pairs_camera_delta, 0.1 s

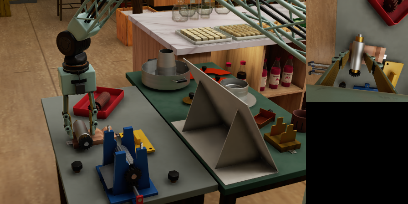R -266 102 1414, 0 90 43, 94 -15 32, 66. Base. Camera 756, 1 -90 -43

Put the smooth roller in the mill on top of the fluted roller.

position x=+1 y=+5 z=+2 rotation rx=+0.2 ry=-0.1 rz=+0.3 | base forward=+0 left=+0 turn_left=+0.0
